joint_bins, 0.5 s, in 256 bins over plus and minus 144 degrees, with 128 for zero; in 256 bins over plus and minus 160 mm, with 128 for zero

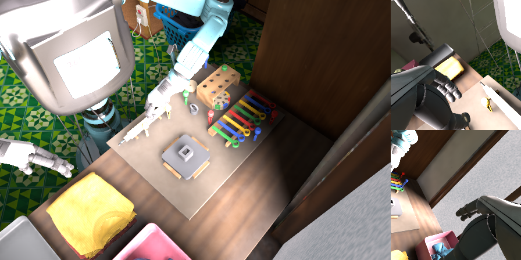R joints 58 86 -33 124 101 -50 -3, 448 -282 353, 26 22 -94, 72 61 34, 96, tips 15 -12 123, 21 106 124, 4 106 125. L joints 77 41 -71 110 101 -69 -22, 389 75 198, -18 0 -98, -3 100 1, 32, tips 16 -25 123, 21 -70 125, 4 -74 125. Torso joints 320. Base. Camera 878 -238 991, -37 37 -85, 68 73 2

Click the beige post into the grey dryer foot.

128 128 128 128 128 128 128 255 128 128 128 128 128 128 128 128 128 127 106 122 107 134 108 94 107 127 132 129 128 125 129 128 127 128 128 128 128 128
